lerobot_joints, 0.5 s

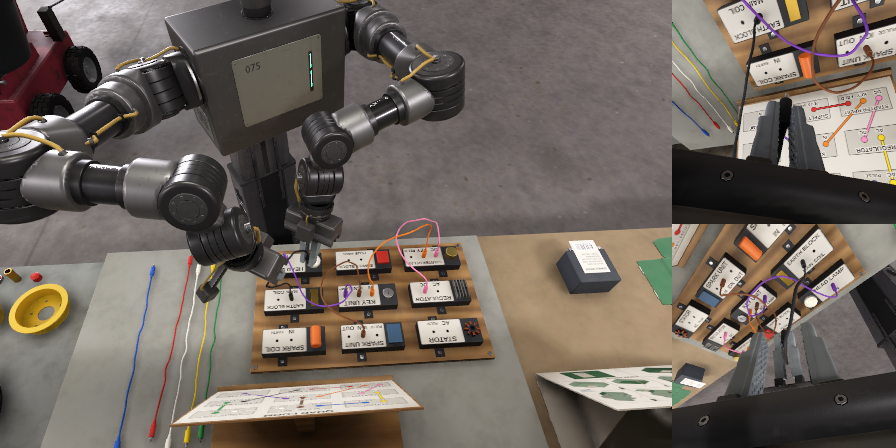R joints 114 42 -107 106 -69 33 40, 485 -232 373, -15 32 -93, -88 -47 -2, 32. L joints 99 -8 -98 96 -66 -4 135, 450 -132 285, 14 -27 -95, 87 49 -1, 11. Torso joints 905. Base. Camera 891 -348 1032, -52 34 -79, 55 84 0
{"right_j1.pos": 113.9, "right_j2.pos": 42.0, "right_j3.pos": -107.5, "right_j4.pos": 106.0, "right_j5.pos": -69.4, "right_j6.pos": 32.7, "right_j7.pos": 39.9, "right_grip.pos": 29, "left_j1.pos": 99.4, "left_j2.pos": -8.2, "left_j3.pos": -98.2, "left_j4.pos": 96.2, "left_j5.pos": -66.4, "left_j6.pos": -3.8, "left_j7.pos": 134.6, "left_grip.pos": 10, "t1.pos": 905.3, "forward.pos": 0.0, "left.pos": 0.0, "turn_left.pos": 0.0}

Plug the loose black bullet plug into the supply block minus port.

{"right_j1.pos": 107.0, "right_j2.pos": 35.3, "right_j3.pos": -116.3, "right_j4.pos": 110.1, "right_j5.pos": -64.9, "right_j6.pos": 12.3, "right_j7.pos": 3.3, "right_grip.pos": 40, "left_j1.pos": 95.4, "left_j2.pos": 13.8, "left_j3.pos": -100.1, "left_j4.pos": 127.9, "left_j5.pos": -59.4, "left_j6.pos": -9.6, "left_j7.pos": 114.9, "left_grip.pos": 0, "t1.pos": 905.8, "forward.pos": 0.0, "left.pos": 0.0, "turn_left.pos": 0.0}
